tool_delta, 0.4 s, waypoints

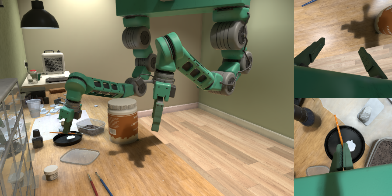R -373 399 900, -32 95 5, 14 0 99, 5. L 24 261 688, -18 98 2, 3 -2 100, 104. Base. Camera 1284, 0 26 97, 100 2 0

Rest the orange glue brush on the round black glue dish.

R496500513500500500495 L500500500 B500500500
